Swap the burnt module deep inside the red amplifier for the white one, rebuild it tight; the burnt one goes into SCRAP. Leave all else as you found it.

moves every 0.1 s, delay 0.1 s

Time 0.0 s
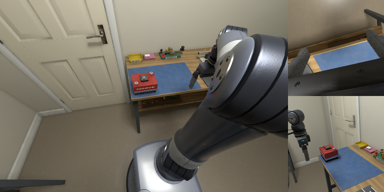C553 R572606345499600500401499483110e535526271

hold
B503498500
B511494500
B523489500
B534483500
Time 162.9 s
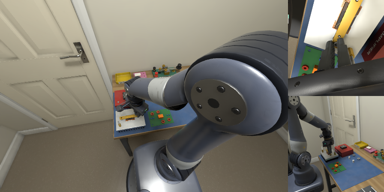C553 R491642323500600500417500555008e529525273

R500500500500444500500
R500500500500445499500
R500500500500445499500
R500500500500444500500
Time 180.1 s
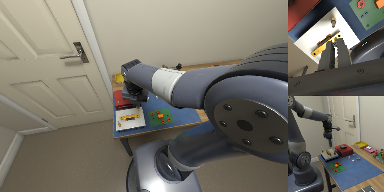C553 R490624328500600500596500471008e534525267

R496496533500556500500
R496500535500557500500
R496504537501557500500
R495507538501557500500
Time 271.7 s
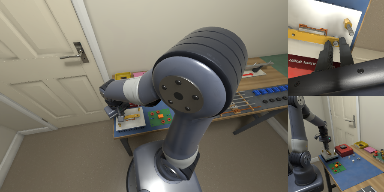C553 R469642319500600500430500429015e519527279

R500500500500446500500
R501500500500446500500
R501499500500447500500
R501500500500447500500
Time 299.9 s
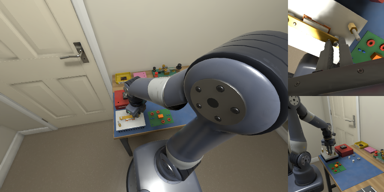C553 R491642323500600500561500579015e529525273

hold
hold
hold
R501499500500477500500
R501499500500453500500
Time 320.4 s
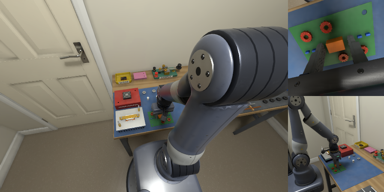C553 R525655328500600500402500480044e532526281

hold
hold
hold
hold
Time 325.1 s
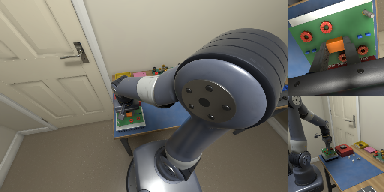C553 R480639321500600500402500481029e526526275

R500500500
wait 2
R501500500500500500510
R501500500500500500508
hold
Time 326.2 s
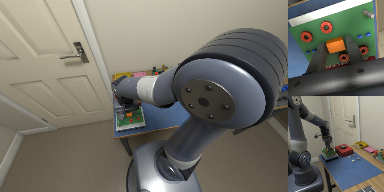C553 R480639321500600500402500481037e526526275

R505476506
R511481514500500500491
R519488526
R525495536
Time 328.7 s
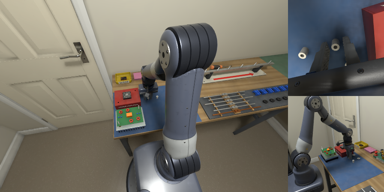C553 R506655361500600500402500481028e523534305

hold
R500500499500500500481
hold
hold
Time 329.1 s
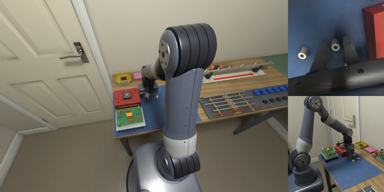C553 R506656361500600500402500481028e523534305

R501499500
hold
hold
hold
R500487499
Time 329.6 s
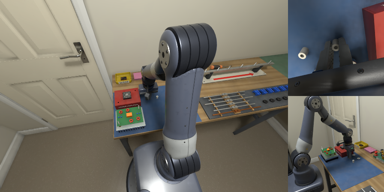C553 R506656361500600500402500481013e523534305

R499473497
R493464489
R486460480
R480464472
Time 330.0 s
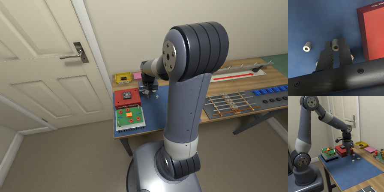C553 R505646359500600500402500481013e524531297

R476470466
R472476462
R471480461
R470484460
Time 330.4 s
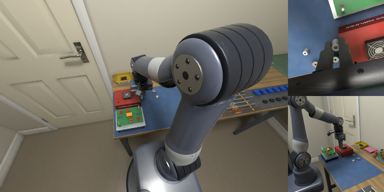C553 R495632345500600501402500481013e527526281

R470486459
R469489458
R469492459
R468496459
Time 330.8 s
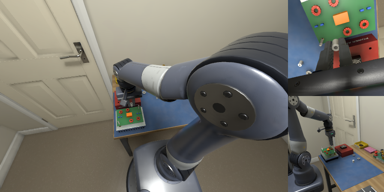C553 R482626327501600500402501481013e530525271

R471501461
R478506470
R485510480
R492511491500500501500
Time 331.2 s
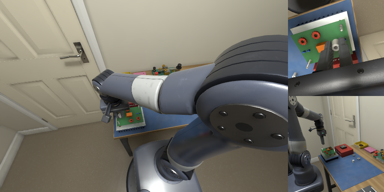C553 R470626311501600500402501481013e531525269

R497509497
R500505500
hold
hold
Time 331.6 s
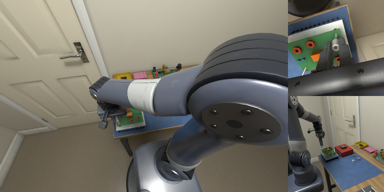C553 R467629309500600500402500481013e529525270

R501500500
hold
R501501500
R501502500
R501503500
R501504500
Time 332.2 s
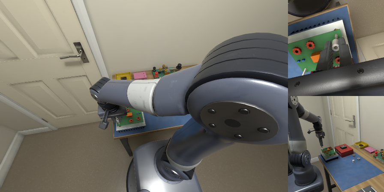C553 R467630309500600500402500481013e528525271

R500505500
R500506500
R501506500
R501505500
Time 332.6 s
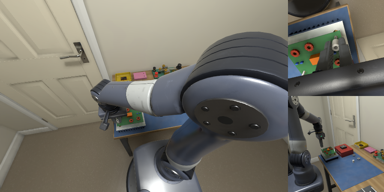C553 R467632309500600500402500481013e527525271

R501505500
R501505500
R501505500
R501505500
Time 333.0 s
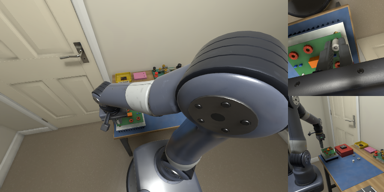C553 R467635309500600500402500481013e526525272

R501505500
R500506500
R500506500
R501505500
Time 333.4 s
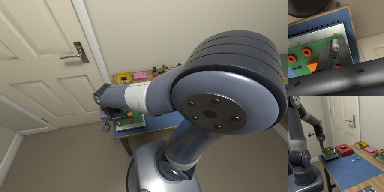C553 R467638309500600500402500481013e524526273

R501505500
hold
R501500500
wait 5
R501500500500500500510
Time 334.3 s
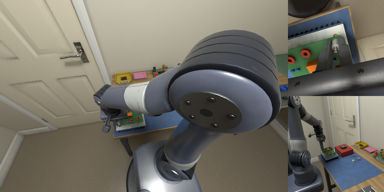C553 R467638309500600500402500481013e523526274

R501500500500500500508
hold
hold
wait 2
R501486500
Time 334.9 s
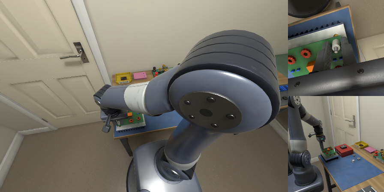C553 R467639309500600500402500481021e523526274

R501474501
R504472503
R509476508499500500507
R520483519
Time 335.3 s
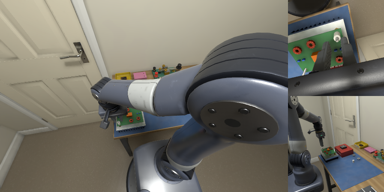C553 R468629310500600500402500481021e528525271

R531491530
R538498536
R539503538
R540506539
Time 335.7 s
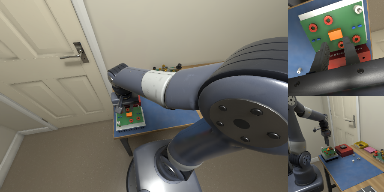C553 R479625321499600499402499481028e532525269

R540508538
R539511538
R539513538
R538515538
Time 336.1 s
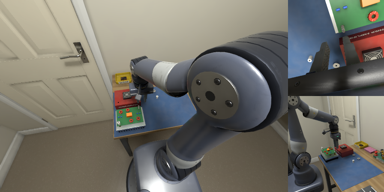C553 R498630340499600499402499481028e530525274

R538517537
R537521537
R535525534
R529528529
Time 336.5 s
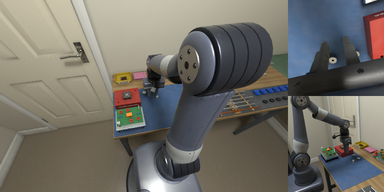C553 R514638356499600499402499481028e529527287

R522529522
R513523513
R505515505
R501507501
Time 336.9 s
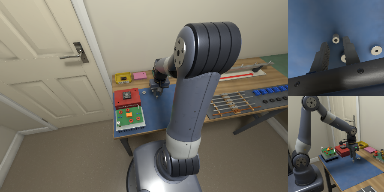C553 R522648363499600499402499481028e530532301

hold
hold
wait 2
R500506500
R500512500
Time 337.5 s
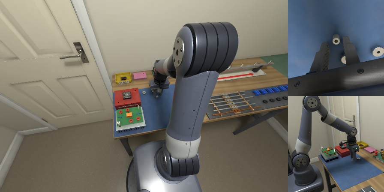C553 R522649364500600500402500481028e530532302

R500514500
R500512500
R500507500
R501502500
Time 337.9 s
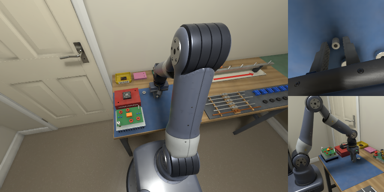C553 R522655364500600500402500481028e529534306

R501500500
R500500499500501500481
hold
R500499500500500500500
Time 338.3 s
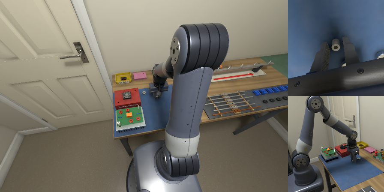C553 R522656364500600500402500482023e529534307

R501499500
hold
hold
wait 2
R500489499
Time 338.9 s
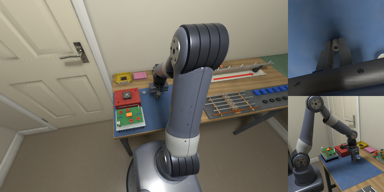C553 R522656364500600500402500482013e529534307

R499478498
R491472490
R483471481
R475470473
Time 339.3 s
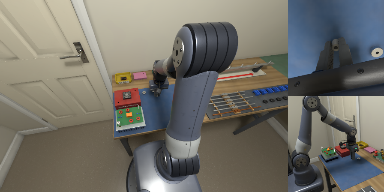C553 R521648363500600500402500482013e529531300

R471471469
R469473467
R468474466
R467477465
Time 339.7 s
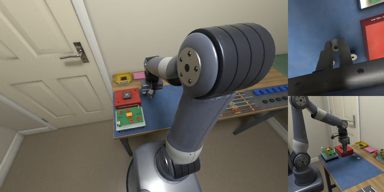C553 R508635350500600500402500482013e529527284

R468481467
R473490472
R480498480
R490505490
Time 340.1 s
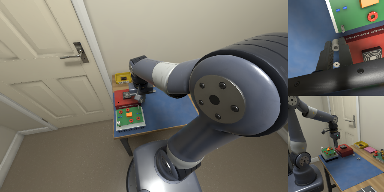C553 R496628337500600500402500482013e531525272

R497507497
R500505500
R501502500
hold
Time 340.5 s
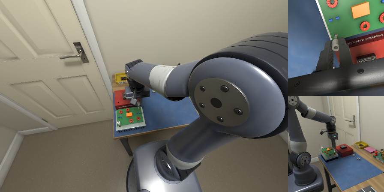C553 R492630333500600500402500482013e530525272

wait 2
R500500500
R500501500
R501503500
R501505500
